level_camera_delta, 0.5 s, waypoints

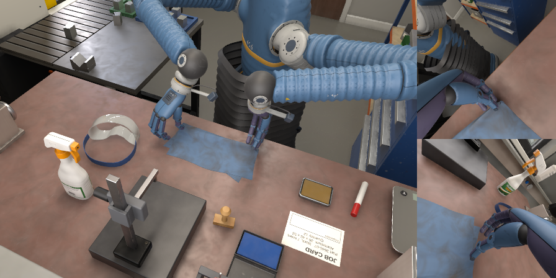R -83 730 723, 4 99 10, -77 10 -63, 45, tips 15 9 144, 23 68 142, 6 69 142, -11 70 137. L 182 737 682, -15 94 -30, -41 -34 -85, 0, tips 15 -31 144, 22 -43 142, 7 -43 143, -10 -41 138. Camera 769, 3 73 69, 100 -4 0

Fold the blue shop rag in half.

R497505494502503497496t500504500i500501500m500500500r500501500 L500500500t501483499i498506497m499506497r500500500
